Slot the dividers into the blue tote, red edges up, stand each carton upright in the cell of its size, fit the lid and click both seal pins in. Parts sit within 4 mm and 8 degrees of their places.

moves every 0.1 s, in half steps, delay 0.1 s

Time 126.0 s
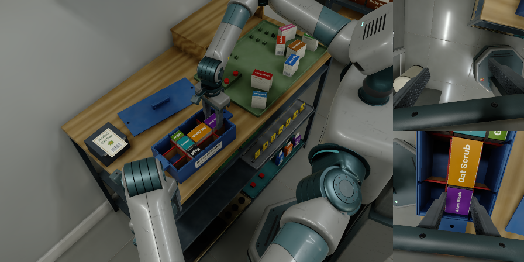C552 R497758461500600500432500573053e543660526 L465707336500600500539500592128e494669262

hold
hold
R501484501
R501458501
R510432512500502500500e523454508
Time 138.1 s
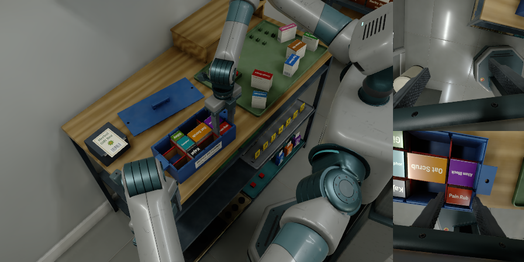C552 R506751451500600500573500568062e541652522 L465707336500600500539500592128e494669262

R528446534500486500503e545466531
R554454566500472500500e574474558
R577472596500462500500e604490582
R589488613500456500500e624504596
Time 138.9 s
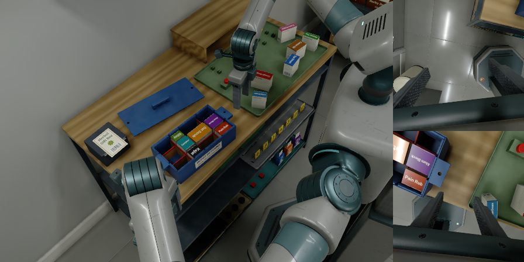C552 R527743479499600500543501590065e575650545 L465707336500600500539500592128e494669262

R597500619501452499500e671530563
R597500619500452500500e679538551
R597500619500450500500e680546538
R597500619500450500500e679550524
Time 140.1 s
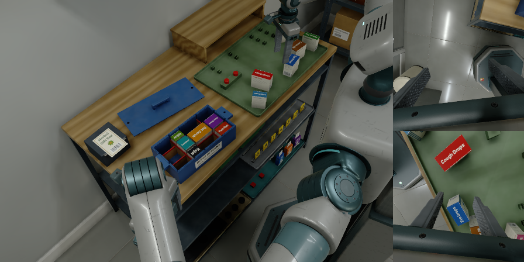C552 R572743537499600499463500593065e657678551 L466707336500600500539500592128e494669262

R595502621501452499500
R594508619503452500500e575554457
R582522603503458500500e557546465
R561540575501470499500e536536476
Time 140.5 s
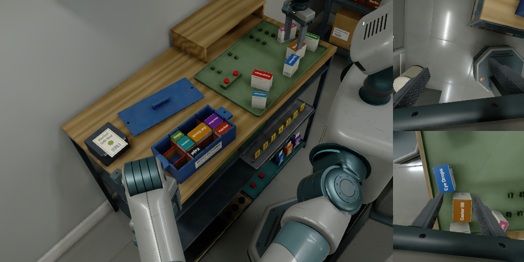C552 R587745556499600499440500580065e671687544 L466707336500600500539500592128e494669262

R539544547501482499500e522520485
hold
R507514510
hold
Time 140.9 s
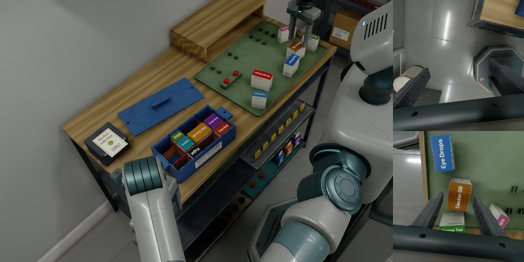C552 R591751562500600499434501575065e674690542 L466707336500600500539500592128e494669262

hold
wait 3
R500496497
R498496496
hold
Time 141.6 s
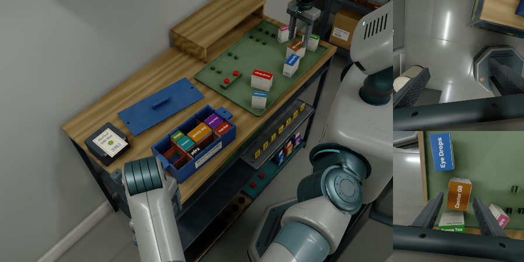C552 R591751562500600499434500575065e673690542 L466707336500600500539500592128e494669262

hold
hold
hold
R503514500500500500497
R501528501
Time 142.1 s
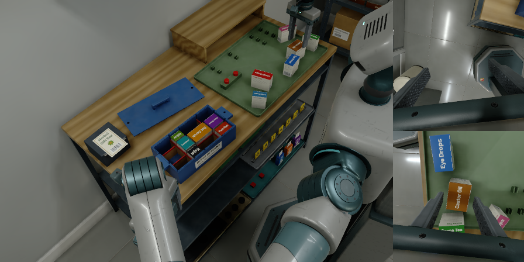C552 R591751562500600499434500575064e673690542 L466707336500600500539500592128e494669262

R503538503
R501538501501502501497
R503528500
R503514500501500501497
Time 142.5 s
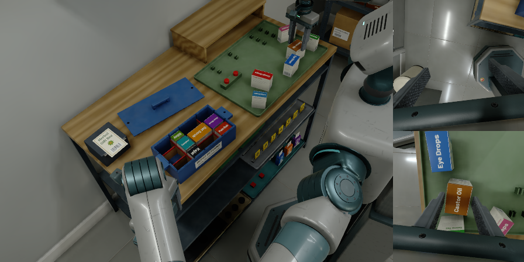C552 R591757562500600500435500576059e674690542 L466707336500600500539500592128e494669262

R501504499500500500500
R501500499500500500497
hold
R501498499500500500497
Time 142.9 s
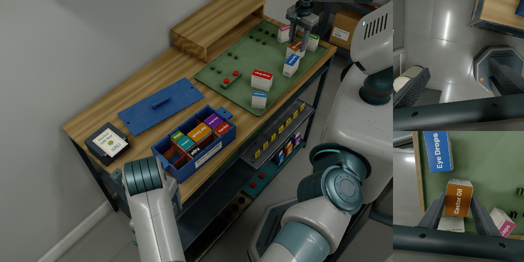C552 R591758562500600500435500576053e674690542 L466707336500600500539500592128e494669262

hold
R501498499500500500497
hold
R501494499
R501470499
R501440499
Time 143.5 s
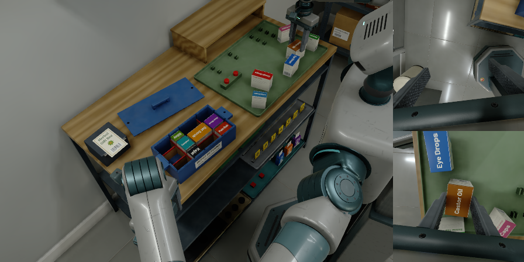C552 R591757562500600500435500576050e674690542 L466707336500600500539500592128e494669262

R500402497
R495380493e485492510
R476380473
R454396452
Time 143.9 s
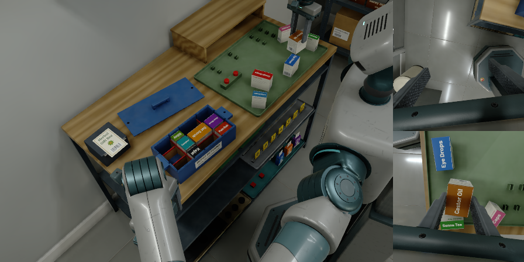C552 R590740561499600500435500576050e672688543 L466707336500600500539500592128e494669262

R429430426
R414462410
R406484399
R403496396500498500500
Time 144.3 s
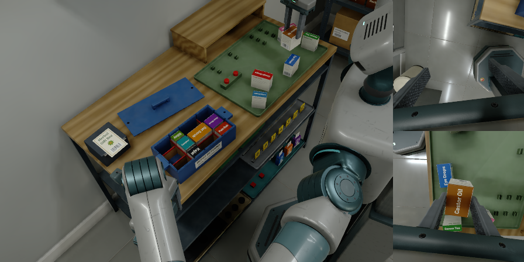C552 R577732549500600500435500576050e661680549 L466707336500600500539500592128e494669262

R401498395e395428537
R401500392
R401498392
R401498392
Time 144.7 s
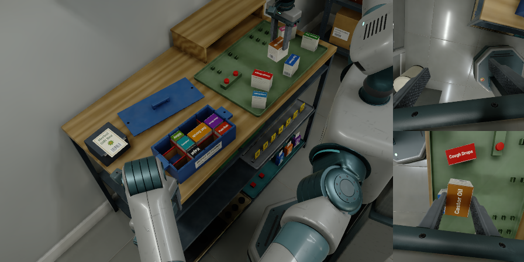C552 R561732532500600501434499575050e643668554 L466707336500600500539500592128e494669262

R400500394
R400500394e350434506
R398500395e347438497
R400498394497498503500e344444486
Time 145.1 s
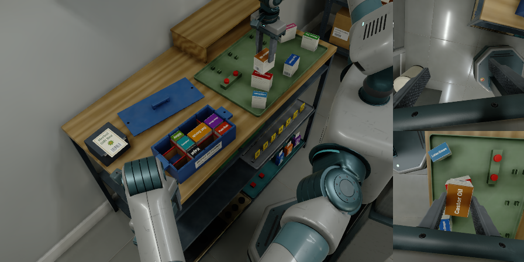C552 R545732515500600501434500575050e619657556 L466707336500600500539500592128e494669262

R400498394e342452476
R398498395e342460468
R398500395e343462458
R398500395
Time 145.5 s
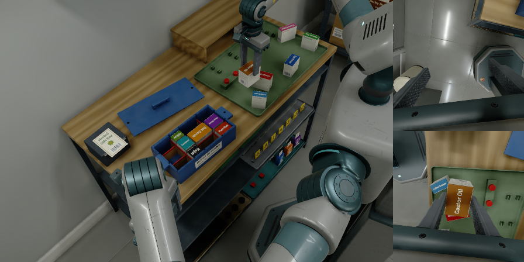C552 R529732498500600500433500575050e594649551 L465707336500600500539500592128e494669262

R400500394
R401498395499498501500
R401498395e361484429
R403498396e368486422
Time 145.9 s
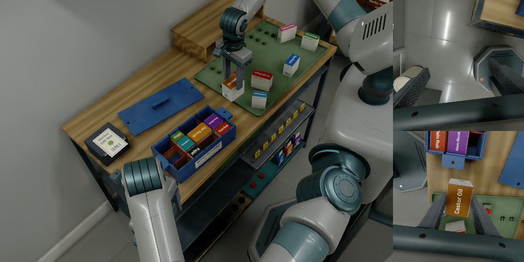C552 R513732481500600500433500574050e570646541 L465707336500600500539500592128e494669262

R403498396e374490416
R403498396e381496411
R401498398e386502408
R401498398e391504402
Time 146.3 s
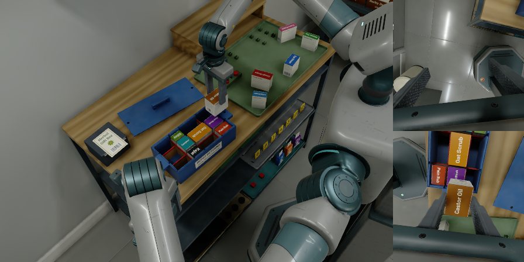C552 R497732464500600500433500574050e550644527 L465707336500600500539500592128e494669262

R403498396
R403498396
R403498396
R401498398499498501500
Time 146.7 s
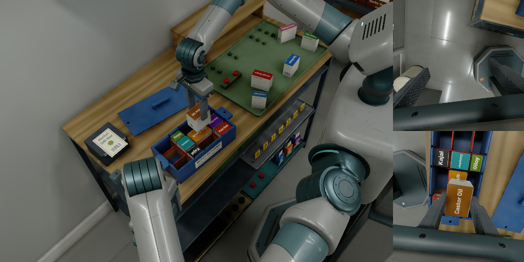C552 R480732448500600500433500574050e535646511 L465707336500600500539500592128e494669262

R401498398
R404500400
R420508415
R441516434
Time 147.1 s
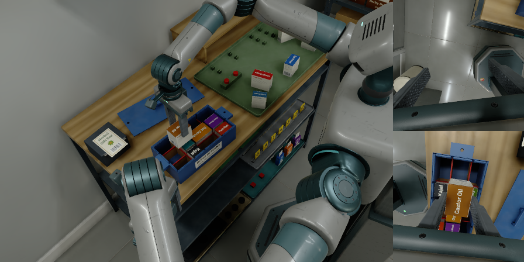C552 R465732431501600500432501573050e522650493 L465707336500600500539500592128e494669262

R465518462
R485514484500500503500
R496508496
hold
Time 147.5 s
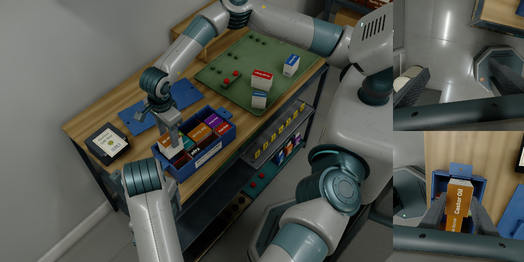C552 R460735426500600500432500573050e519653487 L465707336500600500539500592128e494669262

hold
hold
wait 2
R506498503
hold
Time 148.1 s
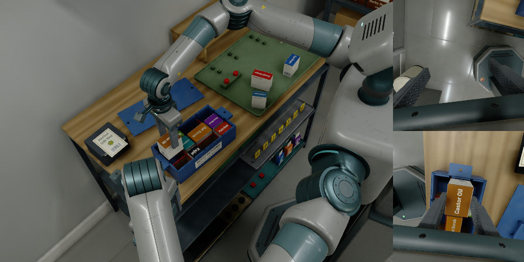C552 R460735426500600500432500573050e519653487 L465707336500600500539500592128e494669262

R504498504
hold
hold
hold
R503506503
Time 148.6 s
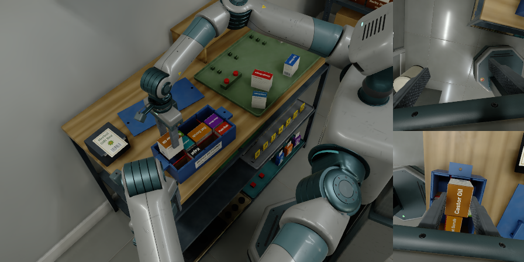C552 R460735427500600500432500573050e519653487 L465707336500600500539500592128e494669262

R500518503e495508493
R500532503
R501542501
R503540500
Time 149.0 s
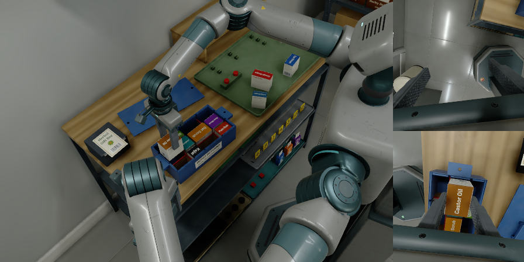C552 R460740427500600500432500573050e519655487 L465707336500600500539500592128e494669262

R504532501
R504524501
R504522501
R503532500
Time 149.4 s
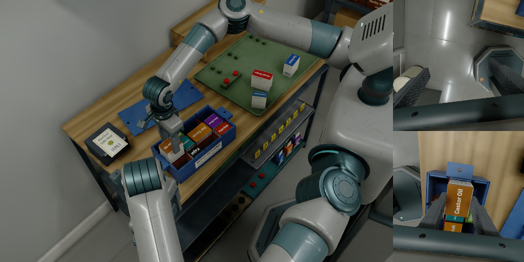C552 R460745427500600500432500573050e518657487 L465707336500600500539500592128e494669262

R503546500
R501562501
R501566501
R501550501
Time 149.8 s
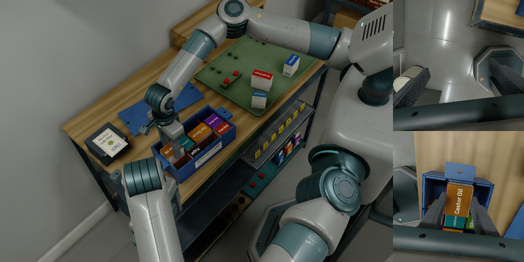C552 R460754427500600500432500573050e517663487 L465707336500600500539500592128e494669262

R503526500
hold
hold
hold
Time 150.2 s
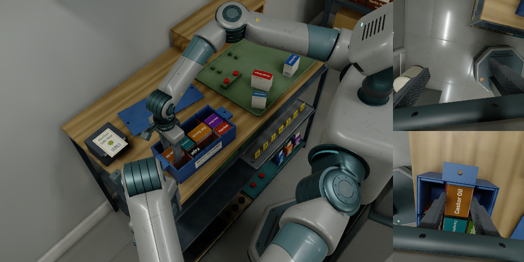C552 R460758427500600500432500573050e517665486 L465707336500600500539500592128e494669262

hold
R501498501500500500508
hold
hold
hold
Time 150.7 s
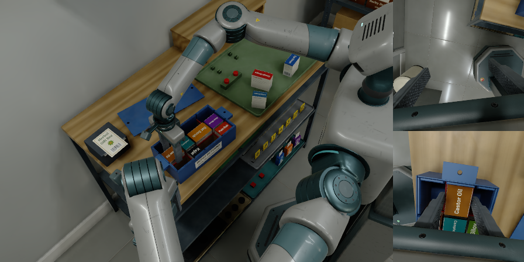C552 R460758427500600500432500573058e516665486 L465707336500600500539500592128e494669262

R504482501
R504456501
R515430511
R534416531500498500500
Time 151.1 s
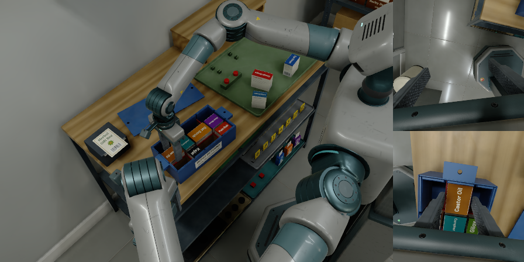C552 R460753427500600500432500573058e517662487 L465707336500600500539500592128e494669262

R559426557500498500523
R582452582500496500500
R599476597e565464606
R606492601500496500500e574474612
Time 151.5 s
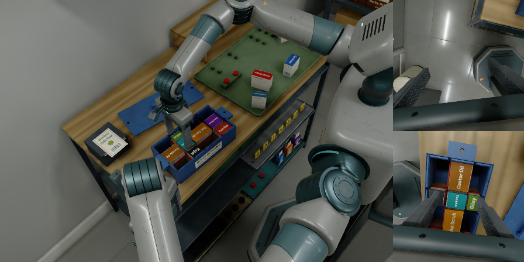C552 R471743438499600500431500572081e525654501 L466707336500600500539500592128e494669262

R607496602e579478609
R609500603500496497500e585486606
R609498603500496497500
R607498605
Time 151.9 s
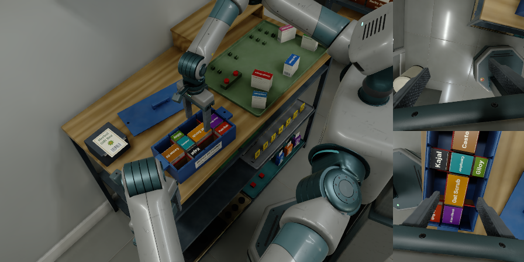C552 R487743455499600500429500571081e539650519 L465707336500600500539500592128e494669262

R609500603501496499500
R607500605501496499500
R609498603e615500588
R609498603499496499500e623500582
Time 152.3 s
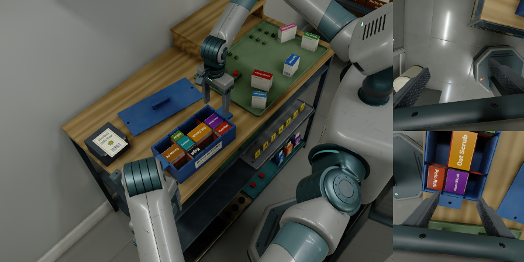C552 R504743472499600500428499569081e557650535 L465707336500600500539500592128e494669262

R609498603
R609498603499496499500
R609500603501496499500
R606500603501496499500
